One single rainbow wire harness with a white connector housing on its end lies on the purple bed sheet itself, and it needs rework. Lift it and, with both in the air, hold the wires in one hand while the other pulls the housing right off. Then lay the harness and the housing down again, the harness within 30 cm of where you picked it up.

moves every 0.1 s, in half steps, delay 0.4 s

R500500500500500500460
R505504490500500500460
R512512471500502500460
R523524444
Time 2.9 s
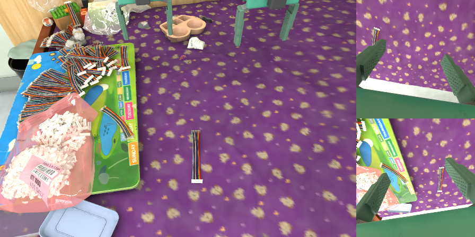C551 R476596403500600500599500512104e461564491 L545594390500600500599500512104e581556474

R535534422500502500500
R542540411499502498460
R541542409497504499460
R539546410497504499467
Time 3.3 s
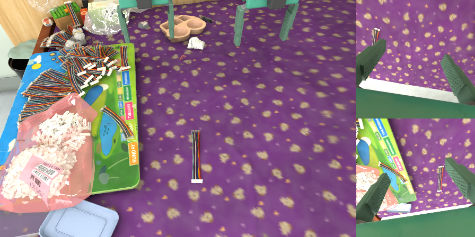C551 R477597400500600500599500512101e461564489 L545594390500600500599500512104e581556474

R541548412498504501500e521526415 Le500498500
R542552411500504500500
R541552412497504499500
R539556413497504499500
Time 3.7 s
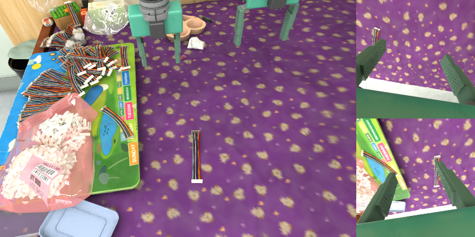C551 R485605382500600500600500510067e463569472 L545594390500600500599500512104e581556474

R537562417497504499500
R535568422499506498500
R535572425497506499500
R532580432497506499500
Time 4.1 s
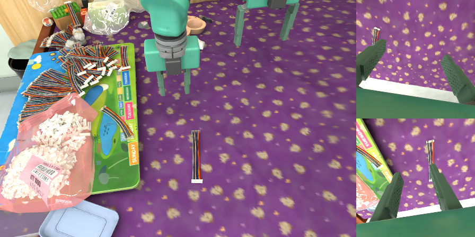C551 R493616364500600501600500507048e468573455 L545594390500600500599500512104e581556474

R527584439497506499500
R518584455497506499500
R512576471497504499500
R507558486
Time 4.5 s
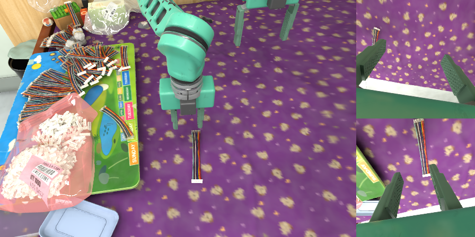C551 R501632347500600501600500502048e473573437 L545594390500600500599500512104e581556474

R503542493497502499500
R501524497
hold
R500502500500500500500
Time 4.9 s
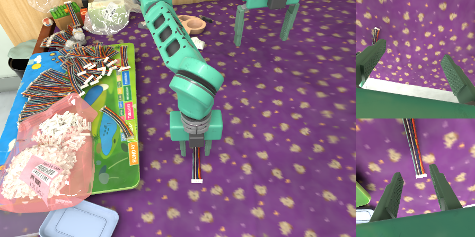C551 R504645340500600501600500500048e476572430 L545594390500600500599500512104e581556474

hold
hold
R501516502500500500486
R501532502
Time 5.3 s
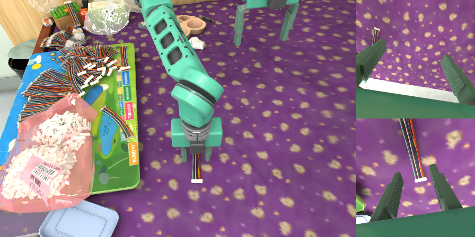C551 R504650340500600500600500499048e476573429 L545594390500600500599500512104e581556474

R501546502
R503546501
R503542501
R502530499
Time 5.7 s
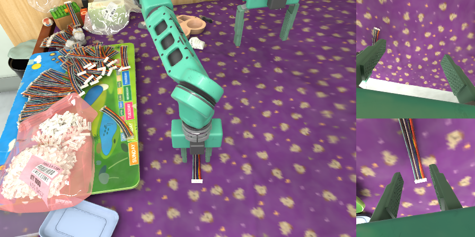C551 R504652340500600500600500499048e476573429 L545594390500600500599500512104e581556474

R500520500
R500512500
hold
hold
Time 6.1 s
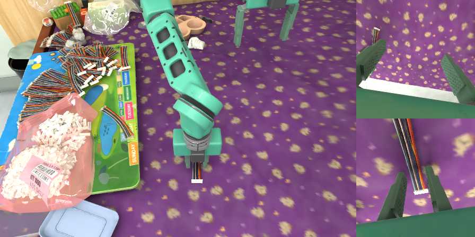C551 R505661340500600500600500499034e477573427 L545594390500600500599500512104e581556474

hold
R500504500500500500490 L500500500500500500460
R500506500500500500490 L500500500500500500460
R500506500500500500490 L500500500500500500460
hold
R498504501500498500473 L502498499500500500460
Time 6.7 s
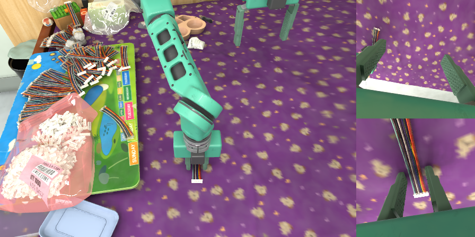C551 R505662340500600500600500499033e477573427 L545594390500600500599500512104e581556474

L500500500500500500460
R498502501500500500500 L500500500500500500463
hold
hold
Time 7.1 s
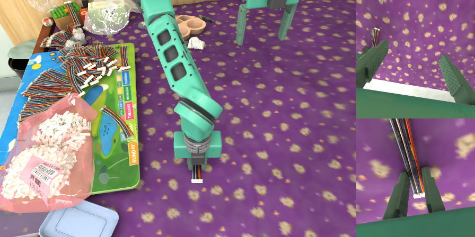C551 R505662340500600500600500499023e477573427 L545594390500600500599500512085e581556474

hold
hold
hold
hold
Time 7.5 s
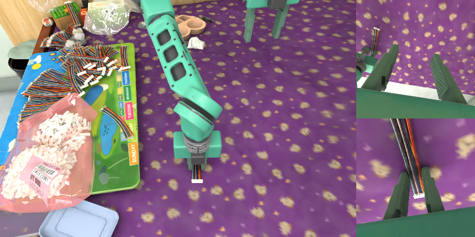C551 R505662340500600500600500499022e477573427 L545594390500600500599500512054e581556474

hold
hold
hold
hold
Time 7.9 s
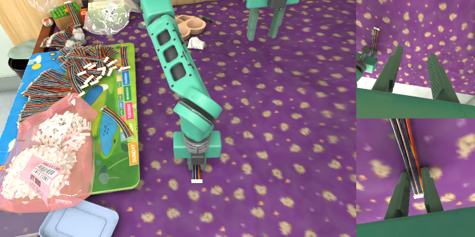C551 R504663340500600500600500499021e477573427 L545594390500600500599500512044e581556474

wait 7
R500496500 L500502493503498501500
R500488500 L499508479506496501500
R500474500 L495518456510490501500
R500460500 L495528429517484504500
R501454502497494499500 L494534413520478506500
R504454502493482500500 L490534411522476507500
R505456508490474499500 L489536417523476506500
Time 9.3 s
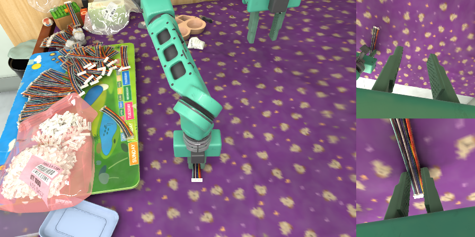C551 R505661341500600500600500499021e477573427 L545595388500600503599500514044e580555472

R507458515488470500500 L485536426523476506500
R509458518487468499500 L483536430523474509500
R510460520486466497500 L480534436522472512500
R512462523488466496500 L479534445523472514500
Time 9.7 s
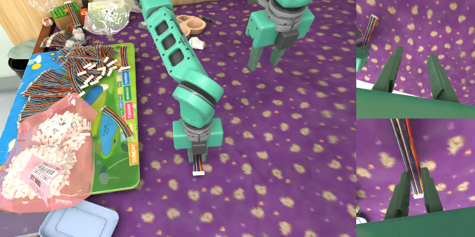C551 R505652341500600496600500507021e476574432 L544602371495598517596500529044e575551453

R515466526488466496500e493504526 L473534455524472515500e497484418
R517468530488466493500e493498522 L472534464523472516500e500494431
R519472533487466492500e492496524 L469532475521472517500e504502447
R521474539487466492500 L467530486521472517500
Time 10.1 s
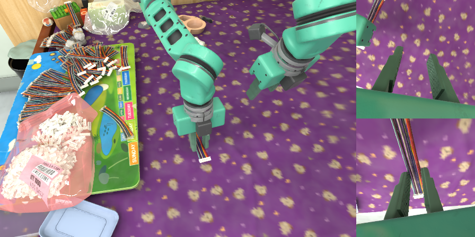C551 R507643345503599487596500529021e473576441 L540609358484593533589499546044e572545431

R522480545486466493500 L464528500519472519500
R523482547487466492500 L464526507519472519500
R523486542492470491500 L467524512513480513500
R518490536493476493500 L473518513505490508500
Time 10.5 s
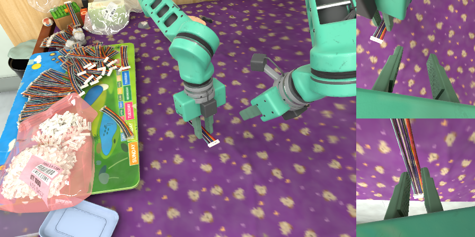C551 R511637350511598481586500551021e470577450 L534615351467584543579500561044e571542416

R514494525494484494500 L477512512
R509498518498488497500 L485510510
R507500510 L492504505
Re499518503
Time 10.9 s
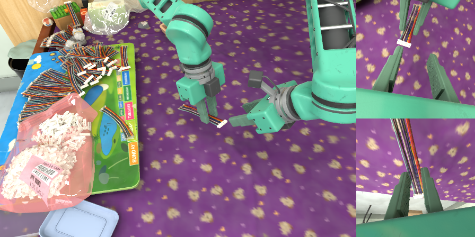C551 R515634359521595477573500569021e466577461 L528620353452575546568499573044e572542412

hold
hold
hold
R498500501 L494510506
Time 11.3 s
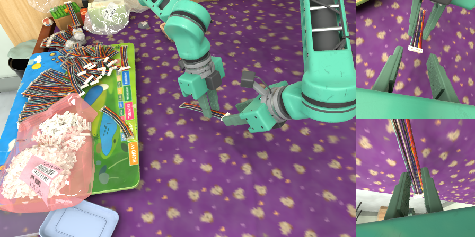C551 R517633363525594477568500574021e465578465 L525622354451574545568500573044e572544414

L490520511e495518508
Re500502500 L485528517502502499500e494532513
Re500498500 L483530518e493536514
R500498500499500498500 L484524515
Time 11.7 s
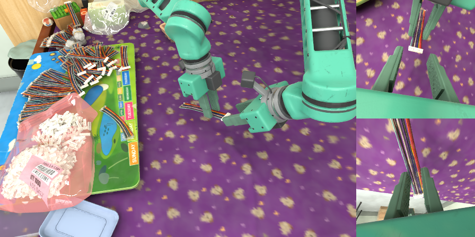C551 R517633362525594477568500573021e465579464 L525622354451574545568500573044e572544414

L489516509
hold
hold
hold
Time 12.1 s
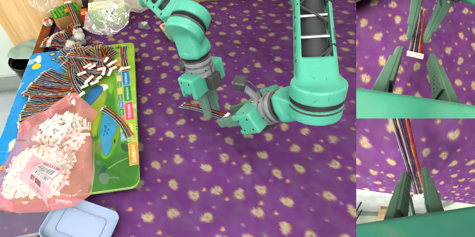C551 R517633362525594477568500573021e465579464 L522627358452574546569499573044e570549416

hold
L500500500499500498460
L500500500499500498460
L500500500500500500460
hold
L500500500500500500464
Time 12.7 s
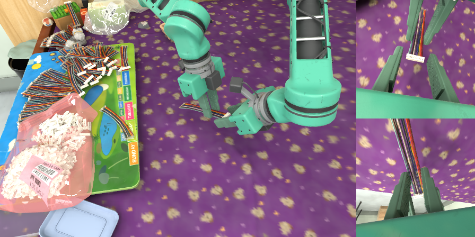C551 R517633362525594476568500573021e465578465 L521629358451574546569500573044e570551417

hold
hold
hold
hold
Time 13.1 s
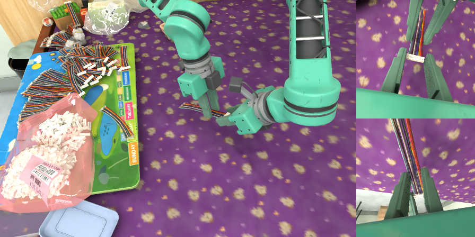C551 R517633362526594476568500574021e465578465 L521629358452574546569500573028e570551417

L503494498
L507490496500498500500
L506488491496486505500e516524528
L505486490493478507500e522536545
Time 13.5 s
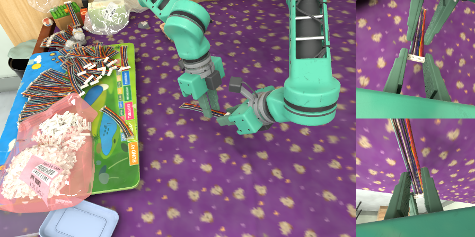C551 R517633362526594476568500574021e465578465 L521629358452575546569500573028e570551417

L509488492498492501500e509508511
L511490495504516495500
L510490489507530493500
L511488484507530493500
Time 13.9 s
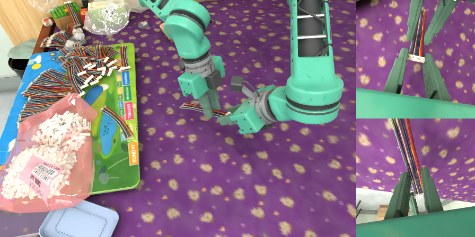C551 R517632362526593476567500574021e465578465 L521628358450574544566501575028e571552419

L516488487506520494500
L520488487499498498500e508500497
Re500496500 L517488486493482504500e525536534
L520492487494482506500e525528527
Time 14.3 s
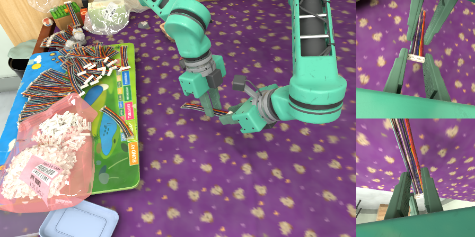C551 R518632362527593475568500574021e465578465 L522627358452574547570499572028e570550415

L524486478
L520484473500498500500
L516488477
hold
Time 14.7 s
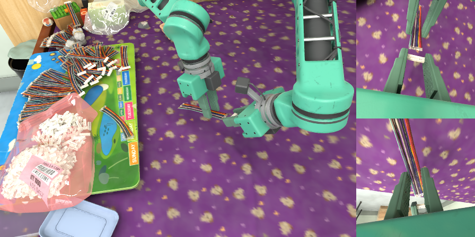C551 R517633362525594476568500574021e465578465 L525625355455575549571498570028e570547412

hold
hold
L499500498
hold
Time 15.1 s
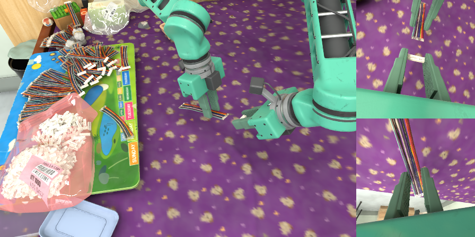C551 R517633362525594476568500573021e465578465 L529622350452574546569500573028e573545410

hold
hold
R498514504503500505500 L508508495496500498500
R496530505508500509500 L516518485493500493500
